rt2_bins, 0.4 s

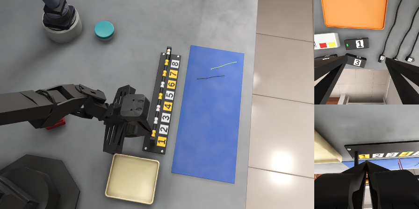R 295 -275 839, 73 0 -68, 0 100 0, 0. L 395 471 999, -2 3 -100, 1 100 3, 66. Camera 333 -495 1547, -4 38 -92, 99 17 2

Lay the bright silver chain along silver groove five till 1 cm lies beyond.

0 125 128 130 127 128 128 255 128 128 128 128 128 128 0
